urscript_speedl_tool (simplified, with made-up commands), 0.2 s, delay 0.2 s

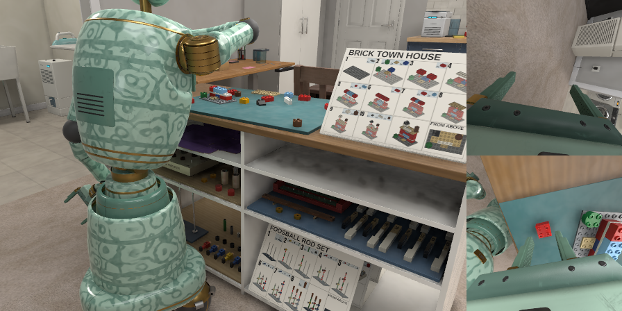R -195 296 1575, 0 100 -1, 57 0 82, 43. L -695 786 1391, -77 64 -4, -62 -72 32, 110. Base. Camera 1148, 0 36 93, 100 1 0

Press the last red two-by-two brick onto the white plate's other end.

right: speedl(in_tool([0.001, 0.000, 0.096, 0.00, 0.00, -0.04]), a=5)
right: rq_move(155)
left: speedl(in_tool([0.000, 0.000, 0.000, 0.00, 0.00, 0.00]), a=5)
left: rq_move(0)
set_base([0.000, 0.000, 0.00])
